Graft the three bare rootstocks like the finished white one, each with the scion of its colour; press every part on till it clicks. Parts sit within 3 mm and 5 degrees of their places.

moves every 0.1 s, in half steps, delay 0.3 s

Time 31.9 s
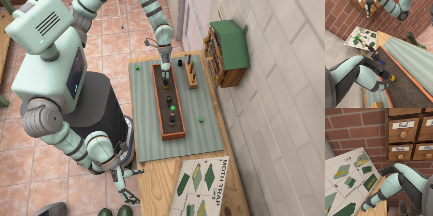C563 R480701275575566492487502401081t513490603i518589604m503590605e430743303 L502720404500600498483502598027t513482604i520443604m505442604e464627465

L502520501m501489503
L499504502i501486502m501488503
L503490504t500501500i501485501m501489502
L507480508504504495500
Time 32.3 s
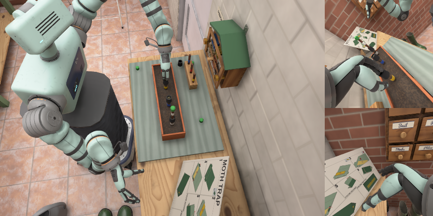C563 R480701275575566492487502401081t513490603i518589604m503590605e430743303 L502720404500600498483502598027t513482604i520442605m505441605e464627466

L515478525505508489500t500503500i500501499m500497500e490496515
L529486550503514484500i499507498m499505498e497516538
L543504572502520481500t501500500i499491499m499506498e503538557
L547526583505520480500t500504500i500494499m499503498e507558568
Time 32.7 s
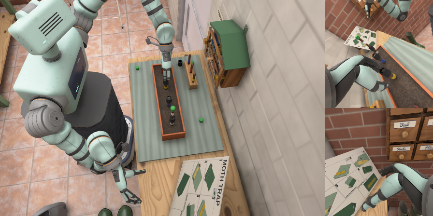C563 R482701275574567492487502401081t513490603i518589604m503590605e430743303 L503718406501600500484500599040t512482604i521428607m506430608e462624465

L541544585505518480500i500502499e506568570
L531556582504518482500i500509499e502576570
L522562578503516484500e500582564
L516566577503514484500e495578556
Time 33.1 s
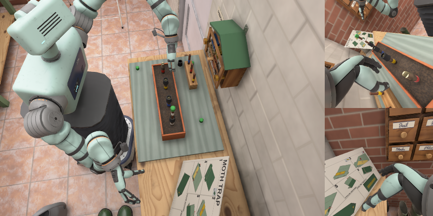C563 R481701275574566492487502401081t513490603i518589604m503590605e430743304 L512719420514599501497499600042t513484604i520425606m505434606e461632477

L514568571503512486500
L514564562503508490500
L514554549502506492500
L508540529
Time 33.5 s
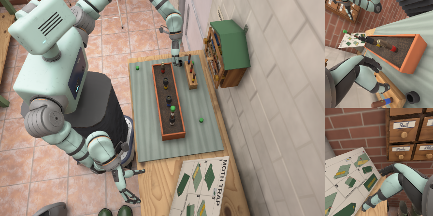C563 R481701275574566492487502401081t513490603i518589604m503590605e430742303 L519733437527596501510496599041t512487604i520433605m505434605e461649492

L502524510
hold
L496498498
hold
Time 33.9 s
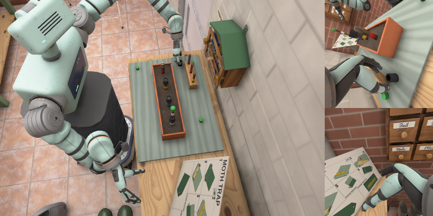C563 R481701275574566492487502401081t513490603i518589604m503590605e430742303 L522746449532595500514495599041t512487604i520434605m505434605e461659496

hold
hold
hold
L499496497
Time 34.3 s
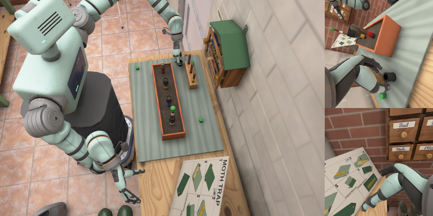C563 R481701275574566492487502401081t513490603i518589604m503590605e430742303 L522747449532595501514495599041t512487604i520434605m505434605e461660496

hold
L499496497
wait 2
L497510501t500499500i500502500m500502500
L496522500t501496500
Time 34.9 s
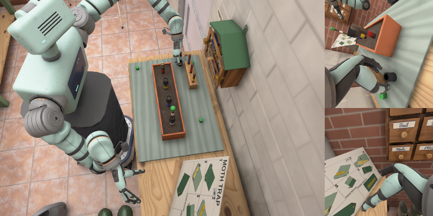C563 R481701275574566492487502401081t513490603i518589604m503590605e430742303 L523747448532595501514495599041t512487604i520434605m505434605e461660496

L497524501t500498500i500502500
L498520499t500498500
L496510498t500495500i500503500m500503500
Lt500499500i500501500m500501500
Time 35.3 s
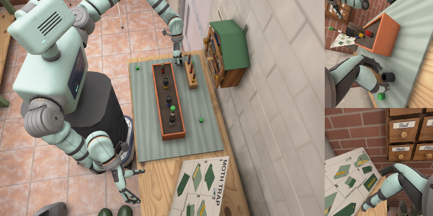C563 R481701275574566492487502401081t513490603i518589604m503590605e430742303 L522749448532595501514495599039t512487604i520435605m505435605e462661495

L498498499t500495500i500503500m500502500
Lt500499500m500502500
Lt500496500i500505500m500505500
Lt500496500i500505500
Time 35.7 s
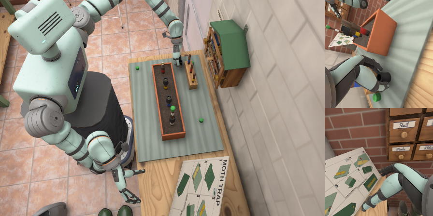C563 R481701275574566492487502401081t513490603i518589604m503590605e430742303 L522753448532595501514495599033t513483604i520437605m505437605e463663495

Lt500496500i500505500m500505500
Lt500496500i500505500m500505500
Lt500496500i500505500m500505500
Lt500501500i500505500m500505500
Lt500498499i500501499m500501499
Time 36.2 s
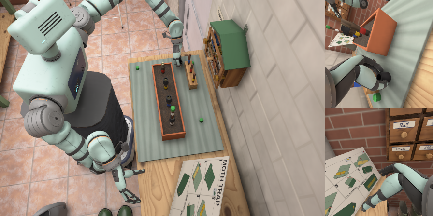C563 R481701275574566492487502401081t513490603i518589604m503590605e430742303 L523753448532595501514495599024t513479605i520443605m505442605e463664495

Lt500493498i499502499m500501499
Lt501487497i499502499m500502499
L498494499i499504499m500503499
L498478499500502500500i500505499m500505499
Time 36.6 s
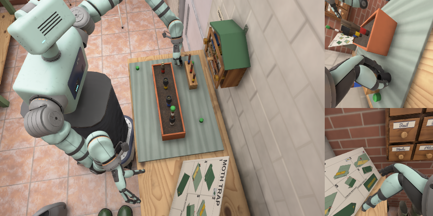C563 R481701275574566492487502401081t513490603i518589604m503590605e430742303 L522753448532595501514495599020t513479605i520447606m505446605e463664495

L496460498500504500500i499506499m500506498
L490438493501510503500
L484420488502516505500t501491498
L468418475502518505500
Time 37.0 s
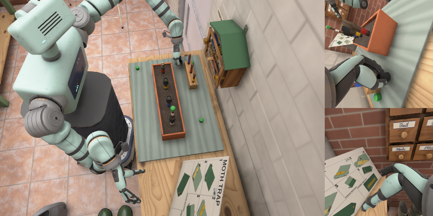C563 R481701275574566492487502401081t513490603i518589604m503590605e430742303 L523751448532595500515495599017t513475604i520446605m505445605e462663495

L456420463500516504500
L453420459499516506500
L454420458499514506500
L455424451500510504500
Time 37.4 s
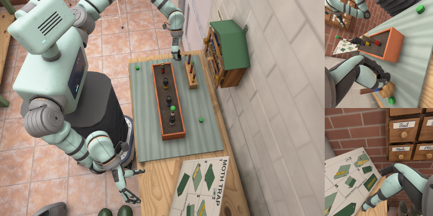C563 R481701275574566492487502401081t513490603i518589604m503590605e430742303 L519736445530595498525494597015t513475604i519447605m505446605e459653496

L456434445501508503500
L453458441501508503500
L451482445
L466500461499502502500
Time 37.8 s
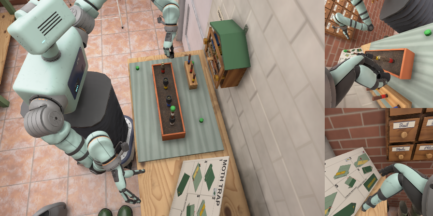C563 R481701275574566492487502401081t513490603i518589604m503590605e430742303 L509719436526596495534495594015t513474604i519447605m505446605e454644496

L481508480
L490506493
hold
hold
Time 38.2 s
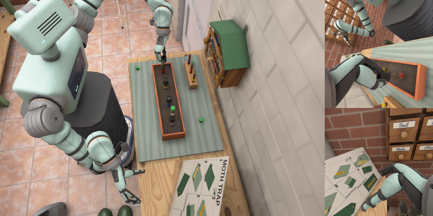C563 R481701275574566492487502401081t513490603i518589604m503590605e430742303 L500715425525597495538495592015t513474604i519447605m505446605e453640494

hold
L497500501495500497500
L498506504492500494500
L498514504
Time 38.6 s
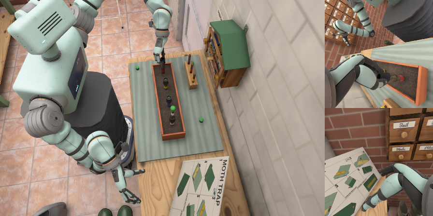C563 R481701275574566492487502401081t513490603i518589604m503590605e430742303 L499716424525597495538495592015t513474604i519447605m505446605e454640494

L497520501498500499500
L498520499
L498520499
L498516499
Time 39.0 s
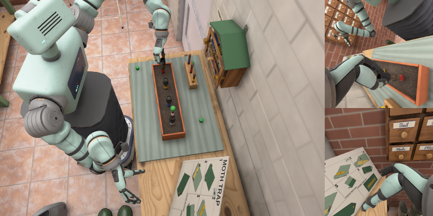C563 R481701275574566492487502401081t513490603i518589604m503590605e430742303 L499718424527596491538498593016t513475604i519447606m505446605e453642496

L497512501
L498506499
L498500499
hold
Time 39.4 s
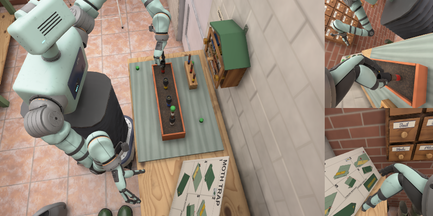C563 R481701275574566492487502401081t513490603i518589604m503590605e430742303 L499723424527596491538498593017t513476605i519446606m505446605e455644495

hold
Lt500492498i500504499m500504499
Lt500497500i500502500m500501500
Lt500501500i500499500m500499500
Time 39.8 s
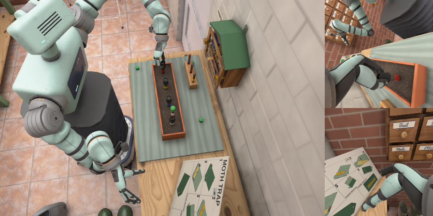C563 R481701275574566492487502401081t513490603i518589604m503590605e430742303 L499724424527596491538498593018t513476605i519446606m505445605e455645495

Lt500501500m500499500
Lt500502500i499498500m500498500
Lt500502500i500497500m500498500
Lt500505500i500494500m500495500
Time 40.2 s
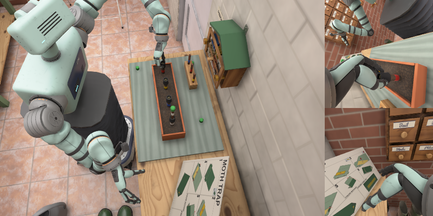C563 R481701275574566492487502401081t513490603i518589604m503590605e430742303 L499724424527596491538498593021t513478605i520445606m506444606e455645495

Lt500504500
Lm500498500
Lt500501500i500499500
hold
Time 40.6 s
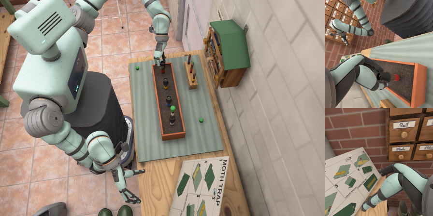C563 R481701275574566492487502401081t513490603i518589604m503590605e430742303 L499724424527596491538498593027t513481605i520441606m506441606e455645495

L498488499503500508500
L501480498506500519500
L504474500508500524500
L506472505509500527500
L509478518509500527500
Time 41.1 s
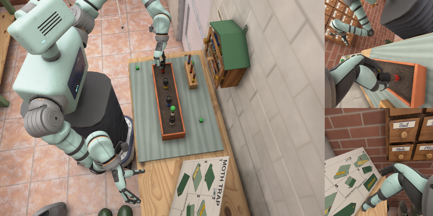C563 R481701275574566492487502401081t513490603i518589604m503590605e430742303 L499723424525597492538498593031t513483605i520439606m506439606e456644495

L512488526507500521500
L508498520504500511500
L502506510
L499512502
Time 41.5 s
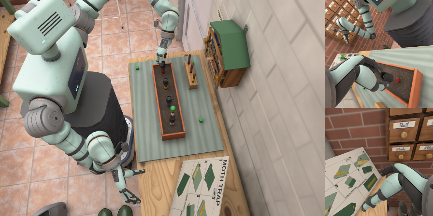C563 R481701275574566492487502401081t513490603i518589604m503590605e430742303 L500718426505600498538500592031t513483605i520439606m506439606e459643490

L499516497500500500500
L501522498m500499500
L502526501i500499500
L504526502m500497501
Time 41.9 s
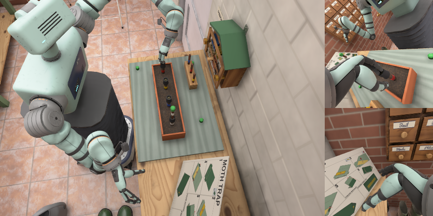C563 R481701275574566492487502401081t513490603i518589604m503590605e430742303 L501719429500600500538500592030t513483605i520439606m506440605e461644489

hold
Li501496501m500495502
Li501495502
L504520506m500494503
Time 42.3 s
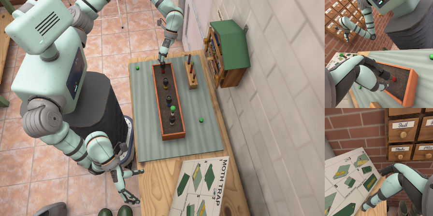C563 R480701275575566492487502401081t513490603i518589604m503590605e429742303 L501720428499600498538502592028t513483605i520442604m505442604e462645488

L502506505i500494502m499493503
L501492507t500499499i500495502
L505480509503496495500
L512472512499490493500i500500501m500499501
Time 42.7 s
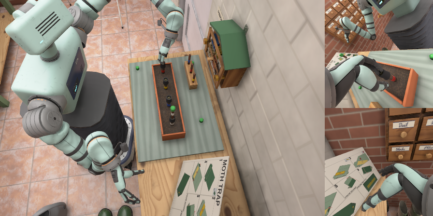C563 R481701275574566492487502401081t513490603i518589604m503590605e429742303 L501720428499600498538502592029t513483605i520441604m506441604e462645488

L528474520495484488500t500499500i500503499m501503499
L545484526493478483500m501504499
L558504528492474480500i500503499m500504499
L566518525489472481500
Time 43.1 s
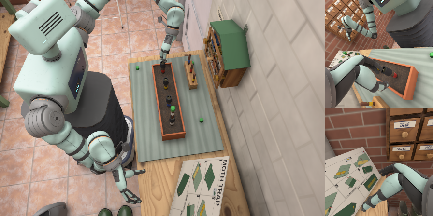C563 R481701275574566492487502401081t513490603i518589604m503590605e430742303 L504716430503600498534501594032t513482604i520437606m505436607e459643490

L567524522489472481500
L568524524490472480500
L563520526492474480500
L555516524493478483500
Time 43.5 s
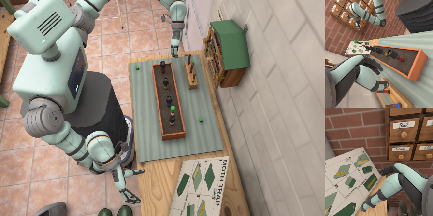C563 R481701275574566492487502401081t513490603i518589604m503590605e430742303 L518718436517598492515505599028t513481604i520440605m505440605e458647494

L538516518495486488500
L518516509496492494500
L504510502
L498502499
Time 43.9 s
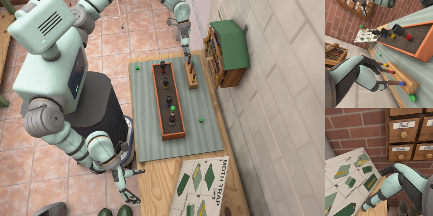C563 R481701275574566492487502401081t513490603i518589604m503590605e430742303 L532723442530595491498511599028t513481604i520441605m505440605e459653495

hold
hold
L498506499t500498500m500502500
L498516499t500494499i499503500m500504499
L498520499t499500500i499500500m500501500
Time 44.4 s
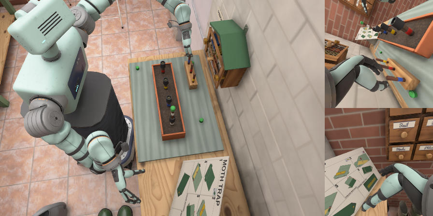C563 R481701275574566492487502401081t513490603i518589604m503590605e430742303 L534725442532594490496512599028t513481604i520441605m505440605e460656496

L496518498t500496499i500502500m500502499
L496514498t500500501m500502500
L498512499t500499500i500501500m500501500
L498506499t501494499i500503499m500503499
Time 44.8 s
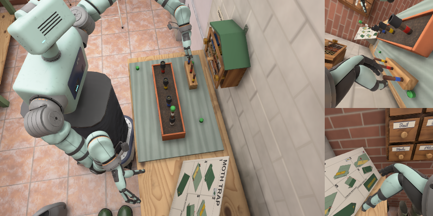C563 R481701275574566492487502401081t513490603i518589604m503590605e430742303 L534728442532594490496512599022t513478604i520442605m505443605e461657495

Lt500499500i500500501m500499500
Lt500495499i500502500m500502500
Lt500501501i500500501m500500501
Lt500498501i500506500m500504501
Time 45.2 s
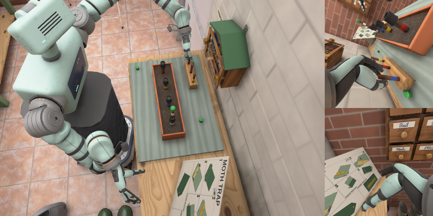C563 R481701275574566492487502401081t513490603i518589604m503590605e430742303 L534731442532594490496512599020t513477604i520443605m505444605e462659495

Lt500498501m500504500
Lt500496500i500506500m500505500
Lt500495500i500506500m500505500
Lt500495500i500506500m500505500
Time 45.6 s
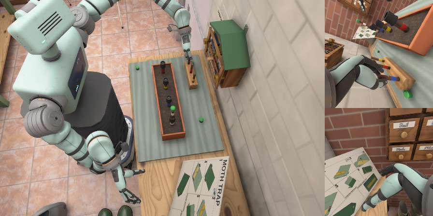C563 R481701275574566492487502401081t513490603i518589604m503590605e430742303 L534731442532594490496512599015t513474605i520446606m505447605e462659495

Lt500499500i500507500m500503500
Lt500498499i500503499
Lt500491497i499504498m500504498
Lt501485495i498505497m500506497
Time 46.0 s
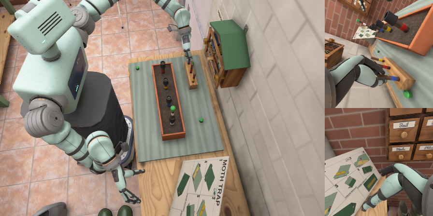C563 R481701275574566492487502401081t513490603i518589604m503590605e430742303 L534731442532594490496512599006t513471605i520452606m505451606e462659495

Li499504497
Lt502487496i499501498m500505497
L497486501t502488496i499502498
L497468501t502489496i499503498
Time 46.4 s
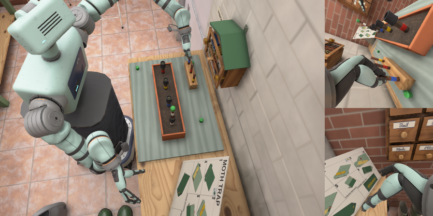C563 R481701275574566492487502401081t513490603i518589604m503590605e430742303 L534731442532594490496512599004t512471605i520456606m505452606e462659495

L496450498
L496436498
L491440491
L479456479e492468494
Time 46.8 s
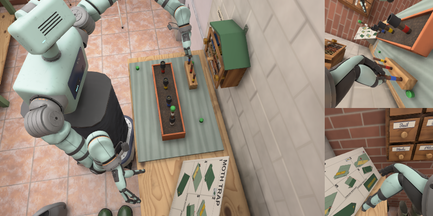C563 R481701275574566492487502401081t513490603i518589604m503590605e430742303 L534727442532594490496512599004t513469604i520454605m506451605e461658496

L466462459501500503500e491464491
L455456436i498505498m499507497
L453452419501500503500t501488496i498506498m499508497
L457452410503500504500t501487495m499508496
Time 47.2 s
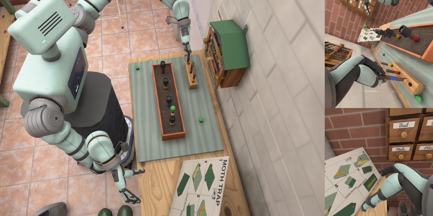C563 R481701275574566491487502401081t513490603i518589604m503590605e430743303 L531716439532594490496512599004t513469604i520454605m506451605e458650496

L463452406503502504500t501486495i499507497
L469454403501502503500
L472458402500500504500t501488496i499506498m500507497
L470460401t500491497i499502499m500506498
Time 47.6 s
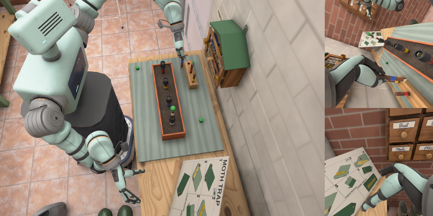C563 R481701275574566491487502401081t513490603i518589604m503590605e430743304 L522706421530595492495510599003t513469604i520454605m505452605e457640491

L468462400501500503500
L466466401
L464470405501502503500i499503499
L464474409t500490497i499504499m500507497
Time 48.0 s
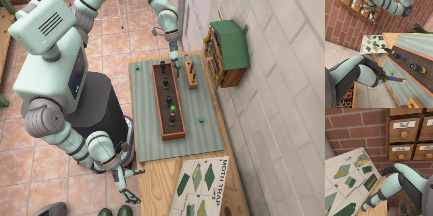C563 R481701275574566492487502401081t513490603i518589604m503590605e430743304 L515698399527596493495509600003t513469604i520455605m505451605e459630478

L472484429499500502500
L480496459
L488502483t500489496
L495500497
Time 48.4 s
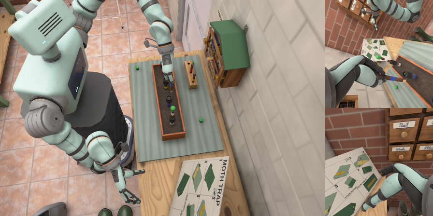C563 R481701275574566492487502401081t513490603i518589604m503590605e430743304 L508692378526596494496507600003t513469604i520454605m505451606e460621460

L497498501
hold
hold
hold
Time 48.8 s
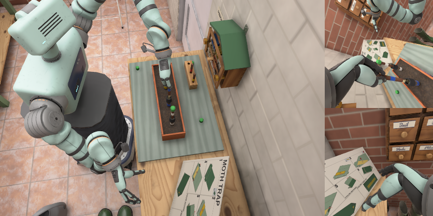C563 R481701275574566492487502401081t513490603i518589604m503590605e430743304 L506693374525597494495507600003t513468604i520455605m505451606e460619455

hold
L497498505
hold
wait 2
L499500502500510500500
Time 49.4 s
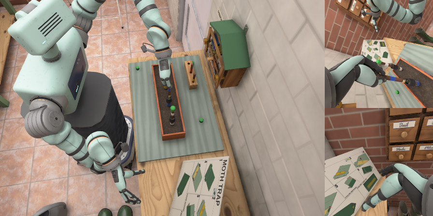C563 R481701275574566492487502401081t513490603i518589604m503590605e430743304 L506693374525597494496508600003t513468604i520455605m505451606e460619455

L498504504500520500500
L498514504500514500500
L498524504
L496526500
